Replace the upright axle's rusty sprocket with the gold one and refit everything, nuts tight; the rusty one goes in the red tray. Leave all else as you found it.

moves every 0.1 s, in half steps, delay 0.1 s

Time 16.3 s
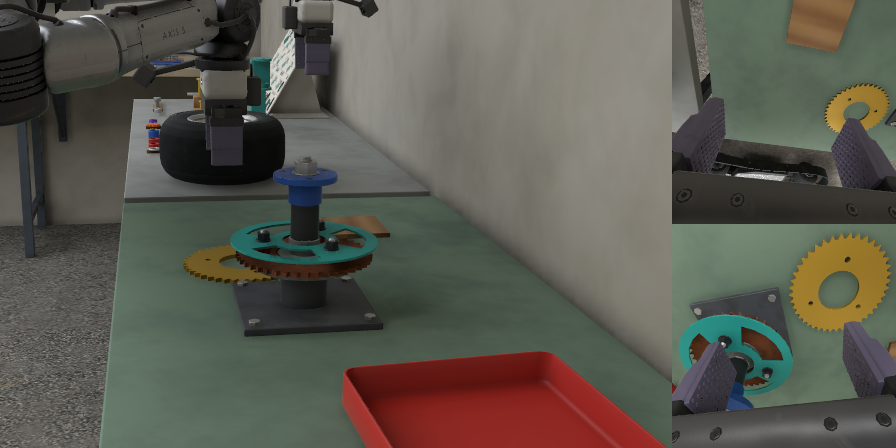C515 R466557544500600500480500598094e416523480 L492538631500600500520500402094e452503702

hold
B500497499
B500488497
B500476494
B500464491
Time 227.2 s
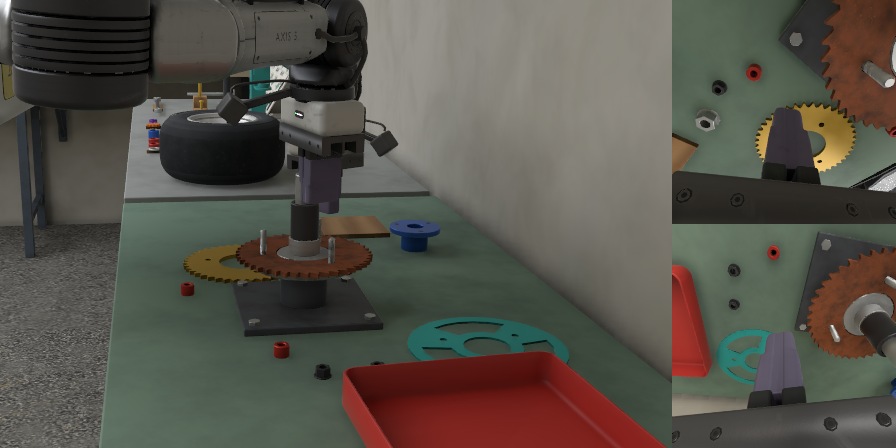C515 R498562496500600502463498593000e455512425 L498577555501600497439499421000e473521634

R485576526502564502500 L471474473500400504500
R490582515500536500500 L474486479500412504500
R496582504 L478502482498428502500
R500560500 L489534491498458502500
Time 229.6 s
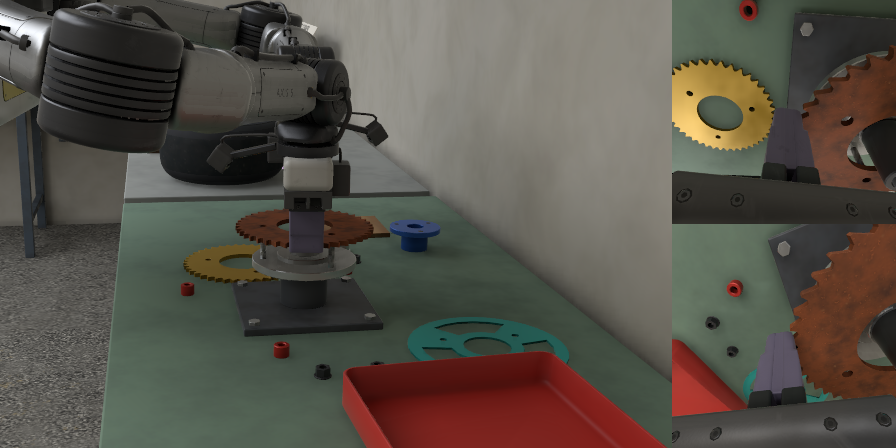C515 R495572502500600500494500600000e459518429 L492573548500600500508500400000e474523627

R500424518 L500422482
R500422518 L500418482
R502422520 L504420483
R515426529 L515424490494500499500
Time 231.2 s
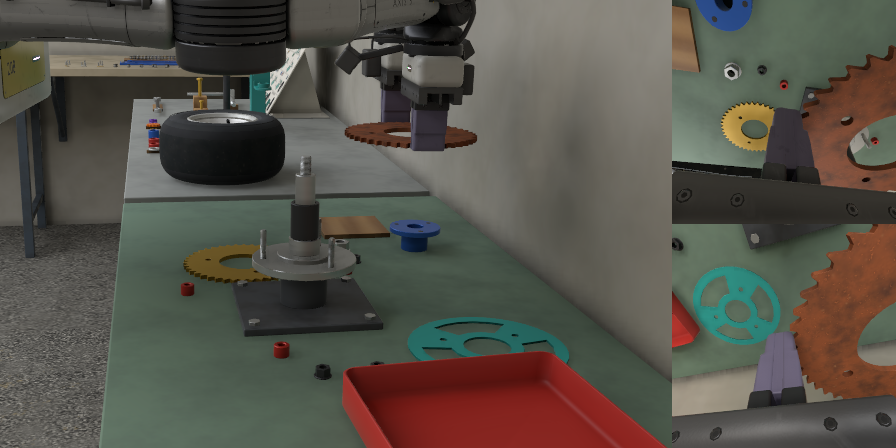C515 R534550524499600500484500599000e480508463 L526550569500600499518500402000e475509632

R545538548506492499500 L543536510496498496500
R534546541 L535546504
R524552538 L528552499494500499500
R515558531506496499500 L519556494e501528486
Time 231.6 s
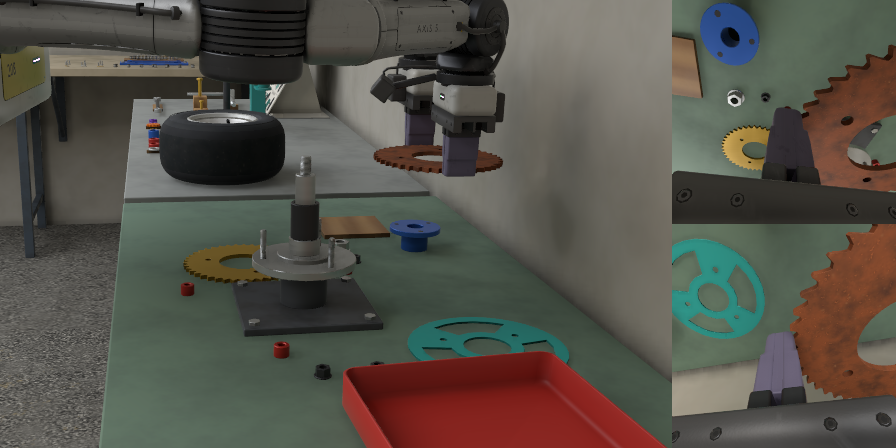C515 R543561529499600501482499598000e483513474 L534561574500600500520500402000e475515630

R509560525 L513558489e499528488
R502560522 L507560485e499530488
R500562520504496500500 L504562483e497534488
R498560520 L502558484e499532486
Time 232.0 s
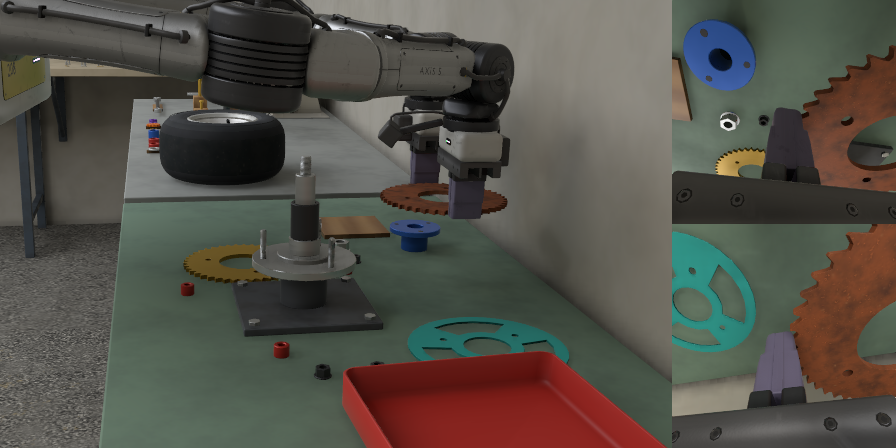C515 R545576530500600500481500598000e483520477 L536576575500600499520499402000e474522628

R498560520 L502558484e497532486
R496560519 L502558482e496532484
R496560519 L502558482
R496558519 L502556482
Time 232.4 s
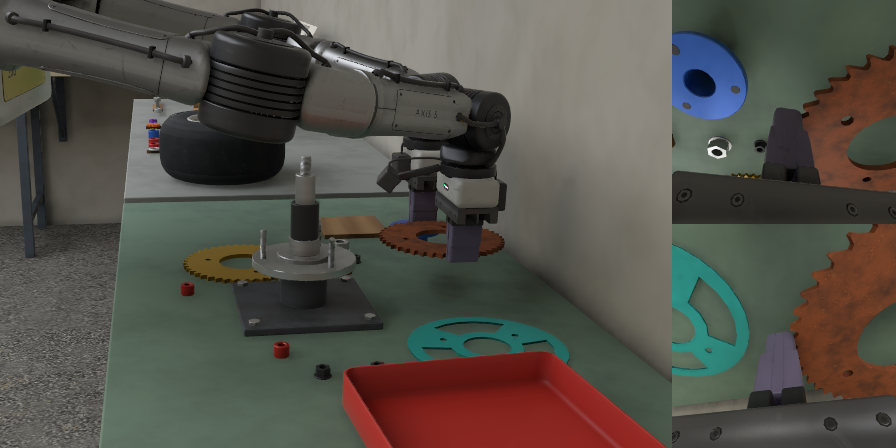C515 R545590530500600500481500598000e482528480 L536590575500600499520499402000e473529626

R498552520 L502550482
R498536520 L502536482
R498522520 L502520482
R498514518 L504510481
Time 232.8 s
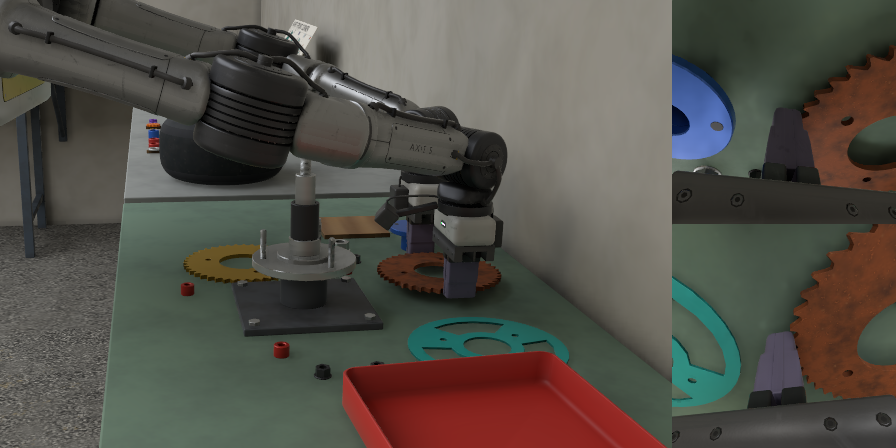C515 R545600530500600500481500598000e481533483 L535600575500600499520499402000e472535623

R498510518 L504508481
R498508520 L504506481
R498506520e501498510 L502504484
L502500484
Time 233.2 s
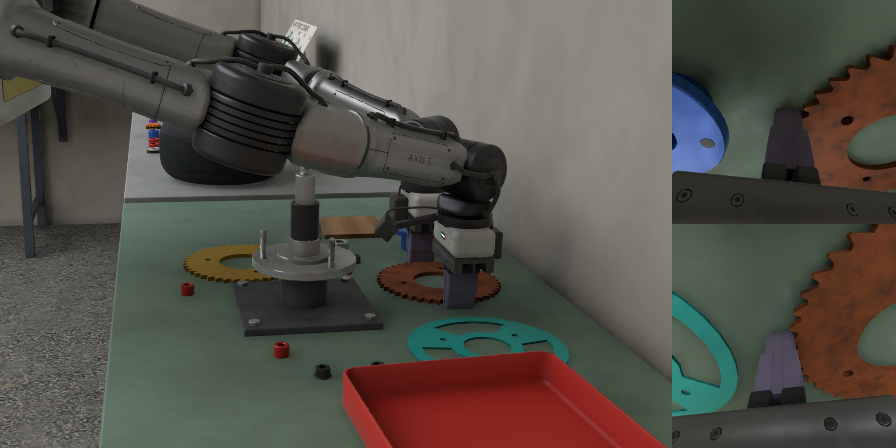C515 R545602530500600500481500598000e481534484 L536602575500600499520499402000e472536622

R498500518 L502500484496500498500
R499500512 L501502492
R500500504 L500502500
R502500498 L499502506496502498500
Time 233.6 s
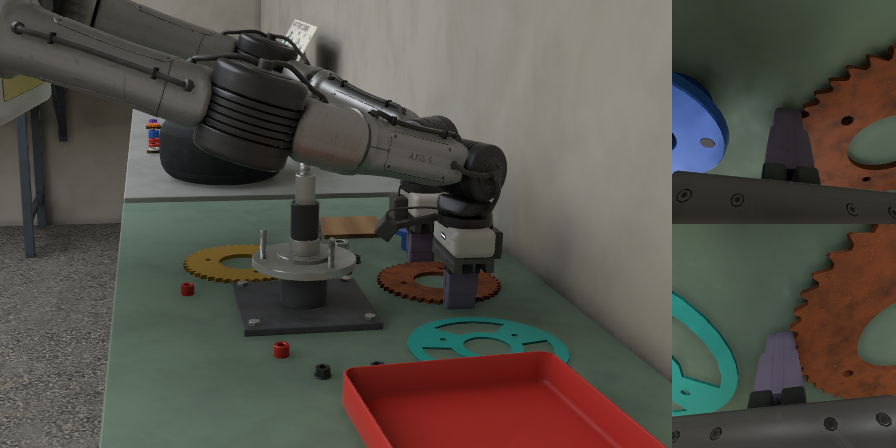C515 R545602530500600501481499598000e481534483 L536602575500600499520499402000e472536623

R503502492 L497502510
L497502510
hold
hold
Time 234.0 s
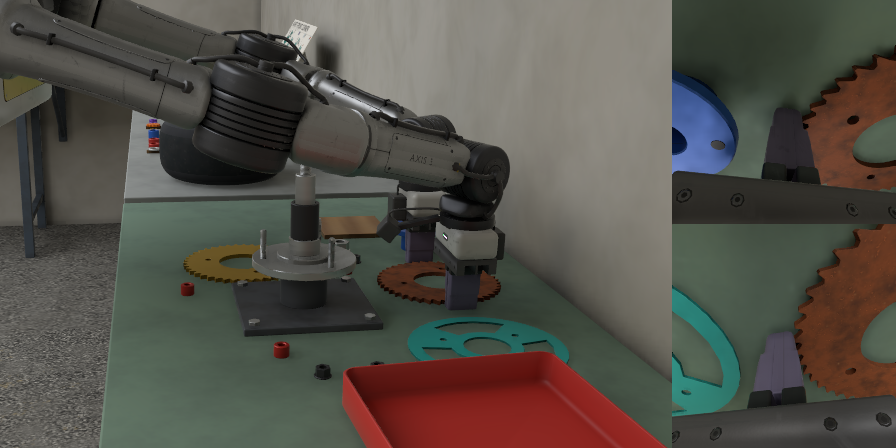C515 R545602529500600503480497598000e481534483 L535602576501600497520497402000e471536625

hold
R500484496 L498482502
R500466496500500500540 L498460504
R499444506500500500540 L499430514e507456531
R498436518500500500540 L497412526
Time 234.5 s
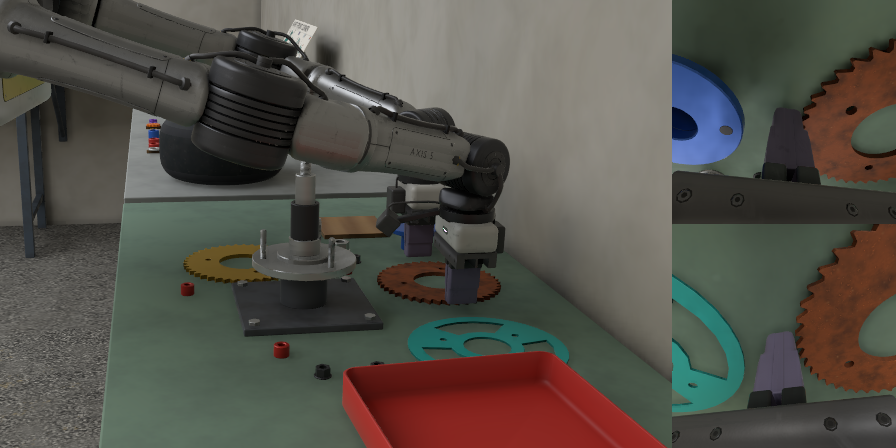C515 R545597528499600502480497598000e481530480 L535597577501600497520497402000e472532629

R494446535498500498540 L493414545
R489472547496500498540 L489434551
R488506541496500500540 L488458541
R495532525498500500540 L493476525
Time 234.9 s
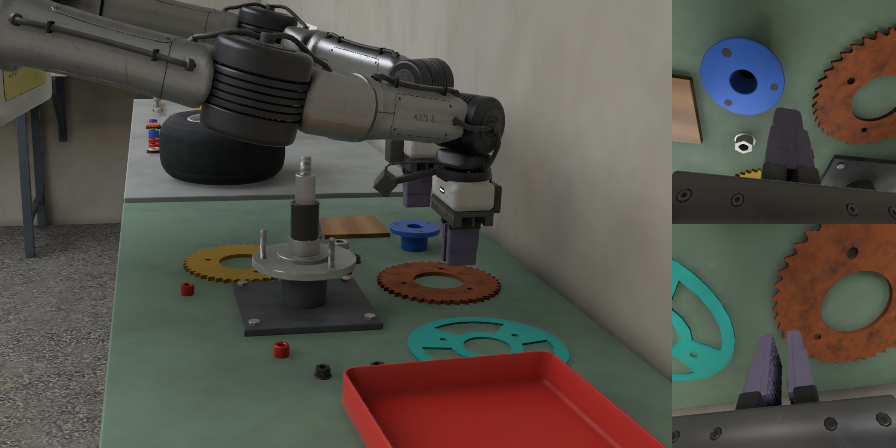C515 R543588536501600501480499598018e483527484 L533580586501600497520497402000e471524641

R499528508500500500540 L497488510
R498510502500500500538 L500496502
hold
hold
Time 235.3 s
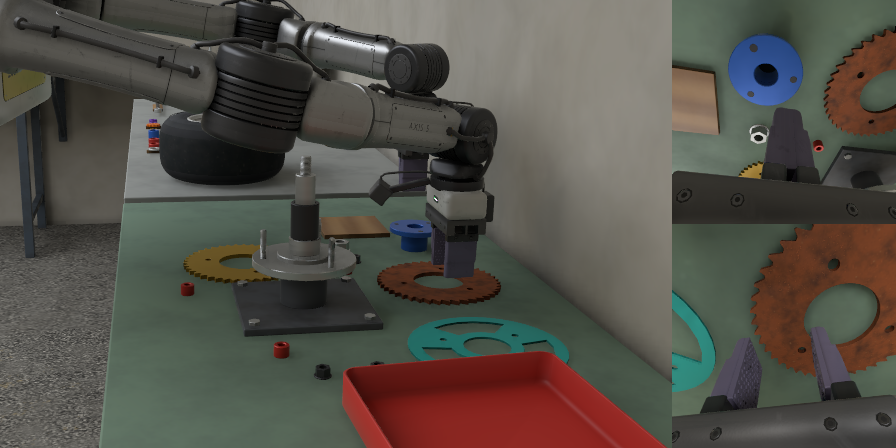C515 R543592539500600500480500598054e482529486 L533577589501600497520497402000e470523642

R500510498
R500518498
R500514500
R500506502
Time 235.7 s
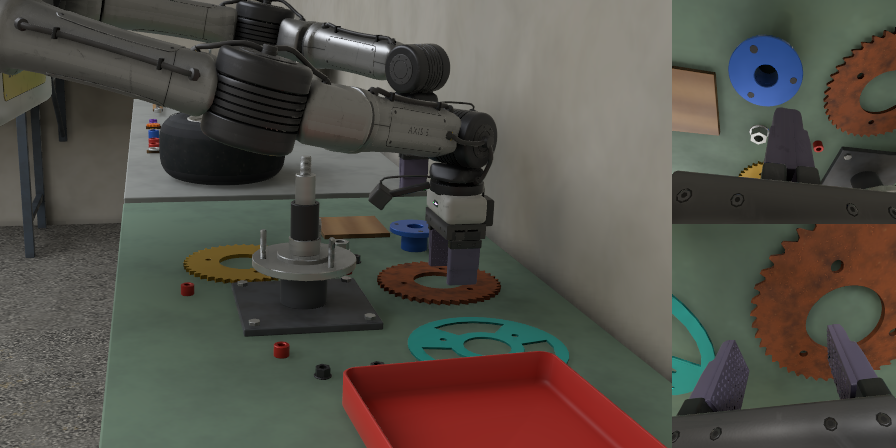C515 R543595538500600500480500598070e482531487 L533577589501600497520497402000e470523642

hold
hold
hold
R502516500
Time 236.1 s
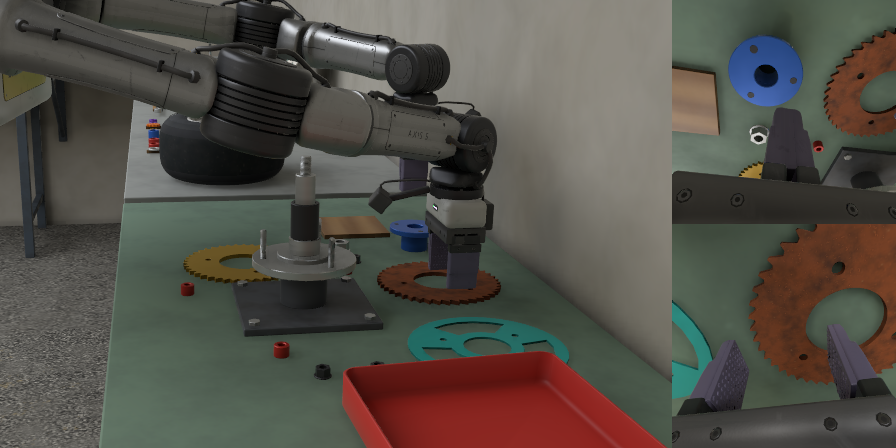C515 R543595538500600500480500598070e482531487 L533577589501600497520497402000e470523642

R504530500
R500532500
R500524500e499506510
R500516498
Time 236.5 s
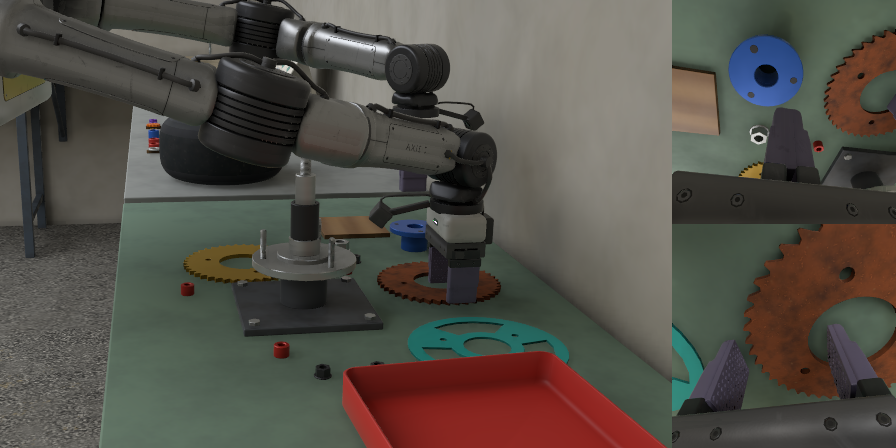C515 R543601538500600500480500598070e481534489 L533577589501600497520497402000e470523642

R502506500500498500474
R500502500
hold
hold
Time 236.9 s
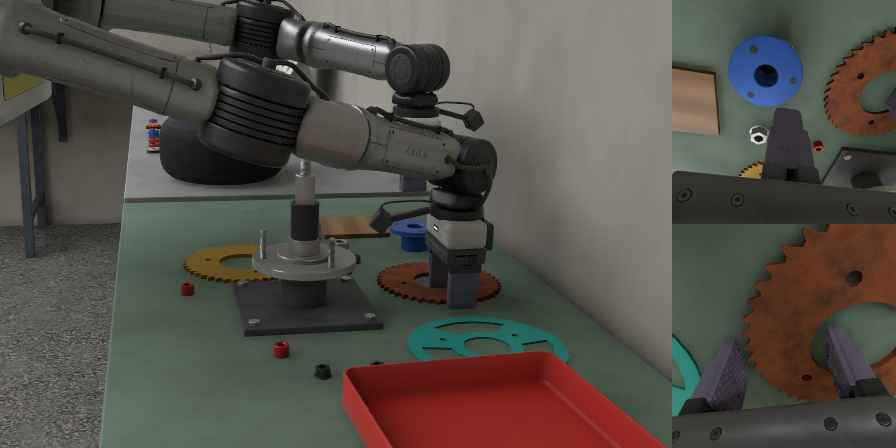C515 R543602538500600500479500598059e481534490 L533577589501600497520497402000e470523642

hold
hold
R500498500
R500480500
